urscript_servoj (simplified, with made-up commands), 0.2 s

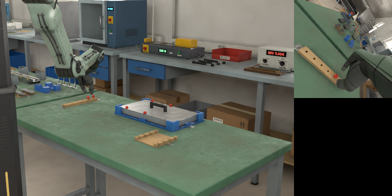R joints -42 30 68 27 -69 -67, 518 516 64, 24 5 -97, -20 98 0, 20, tips 19 29 149, 20 83 150, 8 53 89, -13 49 79. Torso joints 751. Base. Camera -479 -1552 624, 54 80 -26, 83 -56 0
servoj([-0.7384, 0.5195, 1.1918, 0.4665, -1.2043, -1.1730])
rq_move(212)
set_thumb([0.019, 0.029, 0.149])
set_index([0.020, 0.083, 0.150])
set_middle([0.008, 0.053, 0.089])
set_ring([-0.013, 0.049, 0.079])
set_torso([0.751])
set_base([0.000, 0.000, 0.0000])

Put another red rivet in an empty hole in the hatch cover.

servoj([-0.7341, 0.5125, 1.1636, 0.4748, -1.1758, -1.1934])
rq_move(227)
set_thumb([0.019, 0.034, 0.149])
set_index([0.020, 0.078, 0.150])
set_middle([0.008, 0.053, 0.090])
set_base([0.000, 0.000, 0.0001])
